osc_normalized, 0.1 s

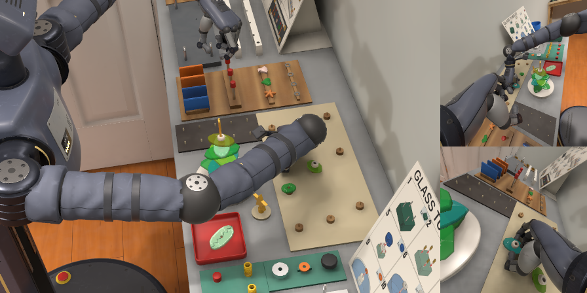R 592 50 827, -17 0 -98, 0 100 0, 14, tips 17 25 106, 17 66 108, 6 44 68, -10 40 61, -21 40 54. L 460 179 1057, -22 -26 -94, -74 67 -1, 15, tips 17 -26 106, 17 -68 108, 6 -44 74, -10 -41 66, -21 -39 59. Camera 459 -1107 2012, -1 72 -69, 99 -7 -8

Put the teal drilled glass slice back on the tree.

[0.001, 0.000, 0.011, 0.000, 0.000, 0.000, 0.99, 0.000, 0.000, 0.000, 0.000, 0.000, 0.000, 0.000, 0.000, 0.000, 0.000, 0.000, 0.000, 0.000, 0.000, 0.000, 0.000, 0.000, 0.000, 0.000, 0.000, 0.000, 0.68, 0.000, 0.000, 0.000, 0.000, 0.000, 0.000, 0.000, 0.000, 0.000, 0.000, 0.000, 0.000, 0.000, 0.000, 0.000]
